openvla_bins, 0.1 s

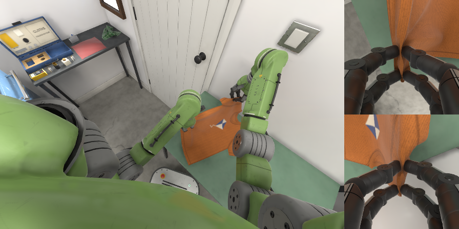R 347 -93 685, -1 38 92, -42 -84 35, 0, tips 18 -6 147, 18 9 147, -18 5 148, -18 -11 147. L 65 47 662, 4 33 94, 42 85 -31, 0, tips 19 6 147, 18 -9 148, -18 -7 148, -18 9 147. Base. Camera 1565, 0 -49 -87

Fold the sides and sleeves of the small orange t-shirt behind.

133 127 120 133 130 135 0 128 128 128 128 128 128 128 128 128 128 128 128 130 121 124 134 131 133 0 128 128 128 128 128 128 128 128 128 128 128 128 128 128 128
